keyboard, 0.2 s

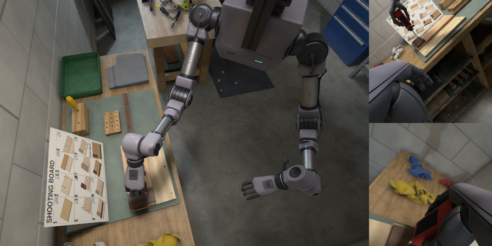R -158 894 199, -1 100 -1, -1 -1 -100, 36, tips 8 23 123, 23 72 125, 5 75 126, -13 75 122, -32 68 110. L 344 948 209, 0 100 0, 100 0 8, 88, tips 15 5 124, 25 -98 126, 5 -98 125, -15 -99 122, -38 -94 107. Base. Camera 1109, 2 87 49, 100 -2 0

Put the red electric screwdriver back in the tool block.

R> a2 r18 w1 x15
